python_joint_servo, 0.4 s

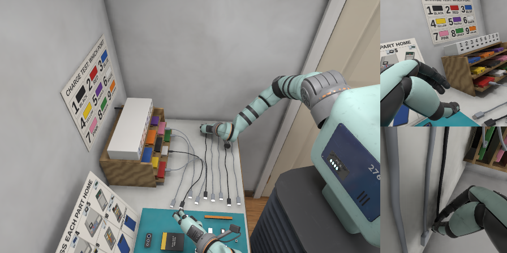R joints -16 58 -24 98 -2 -80 73, 255 -595 12, -20 -79 -57, 97 -25 0, 0, tips 12 32 105, 13 49 106, 6 37 56. L joints 44 28 -66 91 12 -13 80, 450 -99 142, 3 -72 -69, -78 42 -47, 26, tips 13 -20 104, 18 -58 105, 4 -58 105. Torso joints 325. Base. Camera 505 225 875, -14 -69 -71, -98 19 0
right.servo_j([-0.287, 1.009, -0.422, 1.711, -0.036, -1.394, 1.271])
right.gripper.move(0.000)
right.move_thumb(0.012, 0.032, 0.105)
right.move_index(0.013, 0.049, 0.106)
right.move_middle(0.006, 0.037, 0.056)
left.servo_j([0.771, 0.482, -1.160, 1.588, 0.207, -0.230, 1.390])
left.gripper.move(0.026)
left.move_thumb(0.013, -0.020, 0.104)
left.move_index(0.018, -0.058, 0.105)
left.move_middle(0.004, -0.058, 0.105)
torso.move(0.325)
base.move(0.000, 0.000, 0.000)

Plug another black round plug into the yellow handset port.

right.servo_j([-0.331, 1.065, -0.396, 1.787, -0.020, -1.381, 1.253])
right.move_thumb(0.012, 0.038, 0.103)
right.move_index(0.014, 0.043, 0.105)
right.move_middle(0.006, 0.037, 0.057)
left.move_index(0.018, -0.059, 0.105)
